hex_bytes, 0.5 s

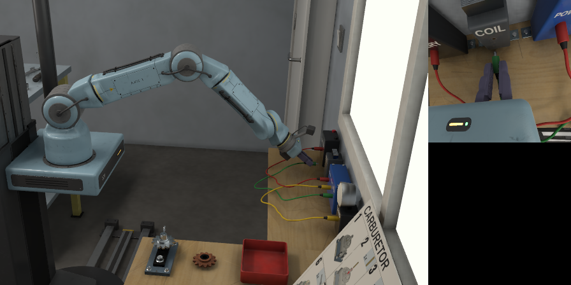R 329 739 1478, 76 64 -6, -9 0 -100, 11. Base. Camera 799, 1 42 91, 100 -2 0

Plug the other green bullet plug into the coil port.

86581488A7EE7E0830FFF800800800
